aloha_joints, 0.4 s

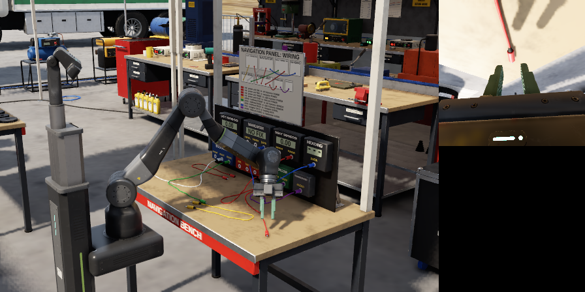R joints 29 46 78 -31 66 118, 456 -407 65, -32 -37 -87, 75 -66 0, 28. Torso joints 339. Base. Camera -794 -1802 878, 57 77 -28, 81 -59 0
[0.509, 0.803, 1.356, -0.547, 1.159, 2.053, 0.25, 0.339, 0.000, 0.000, 0.000]

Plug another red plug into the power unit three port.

[0.523, 0.826, 1.377, -0.564, 1.111, 2.057, 0.25, 0.339, 0.000, 0.000, 0.000]
